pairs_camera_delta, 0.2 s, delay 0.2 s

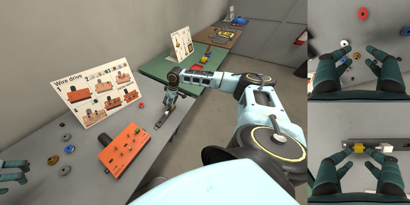R 110 5 691, 0 67 74, -61 59 -53, 29, tips 19 -23 131, 19 23 131, -19 23 131, -19 -23 131. L -460 255 337, 0 66 75, -88 36 -32, 32, tips 19 24 131, 19 -24 131, -19 -24 131, -19 24 131. Base. Camera 574, 0 -67 -75

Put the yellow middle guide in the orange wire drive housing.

R: position x=-1 y=+6 z=+7 rotation rx=+0.2 ry=-0.1 rz=+0.0 grip=-25 thumb thumb_x=+0 thumb_y=+6 thumb_z=+0 index index_x=+0 index_y=-6 index_z=+0 middle middle_x=+0 middle_y=-6 middle_z=+0 ring ring_x=+0 ring_y=+6 ring_z=+0 | L: position x=+0 y=+0 z=+0 grip=+1 thumb thumb_x=+0 thumb_y=+0 thumb_z=+0 index index_x=+0 index_y=+0 index_z=+1 middle middle_x=+0 middle_y=+0 middle_z=+1 ring ring_x=+0 ring_y=+0 ring_z=+1 | base forward=+0 left=+0 turn_left=+0.0
